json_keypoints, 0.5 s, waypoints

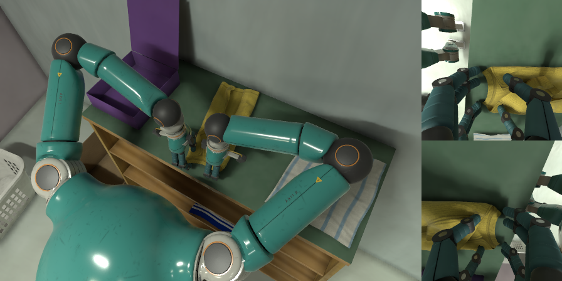R 369 -72 875, 7 11 -99, -99 -8 -8, 39, tips 0 -28 145, 12 27 147, -12 28 147. L 363 21 876, 9 -10 -99, 99 7 9, 39, tips 0 29 146, 12 -28 147, -12 -28 147. Base. Camera -59 -319 1758, 47 29 -83, 44 -90 -6
{"right": {"points": [360.6, -84.7, 993.9, 398.1, -69.6, 877.2, 339.6, -74.3, 872.6], "thumb": [0.0, -28.4, 145.5], "index": [11.5, 27.3, 146.7], "middle": [-11.5, 27.9, 146.9]}, "left": {"points": [352.0, 32.9, 994.4, 392.8, 23.3, 878.2, 333.8, 19.3, 872.9], "thumb": [0.0, 28.6, 145.7], "index": [11.5, -28.0, 146.7], "middle": [-11.5, -27.9, 146.9]}, "base": [0.0, 0.0, 0.000]}

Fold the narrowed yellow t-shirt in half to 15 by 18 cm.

{"right": {"points": [360.3, -83.8, 985.1, 397.9, -68.8, 868.4, 339.2, -73.5, 863.8], "thumb": [0.0, -27.8, 145.4], "index": [11.5, 27.5, 146.7], "middle": [-11.5, 27.4, 146.9]}, "left": {"points": [352.9, 33.5, 985.4, 393.7, 23.6, 869.1, 334.6, 19.4, 863.9], "thumb": [0.0, 28.8, 145.6], "index": [11.5, -27.4, 146.6], "middle": [-11.5, -27.5, 146.8]}, "base": [0.1, -0.1, 0.000]}
